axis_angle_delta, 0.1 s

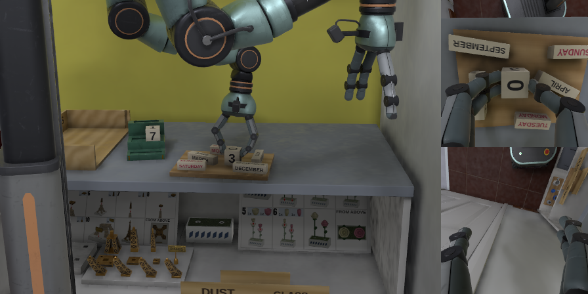R 482 -188 288, 0 0 -100, 0 100 0, 126, tips 0 -75 146, 12 74 147, -12 74 147. L 354 340 54, -15 -12 -98, -92 38 10, 35, tips 0 27 145, 12 -25 146, -12 -25 146. Base. Camera 21 -1159 519, 19 94 -29, 98 -20 -1

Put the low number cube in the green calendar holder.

right rotation: 0.46 -0.89 -0.03 0.1
left position: -0.2 0.0 2.1; gripper: 2.1; thumb: 0.0 -1.3 -0.4; index: 0.0 1.0 -0.3; middle: 0.0 1.0 -0.3
base: 0.0 0.0 0.0
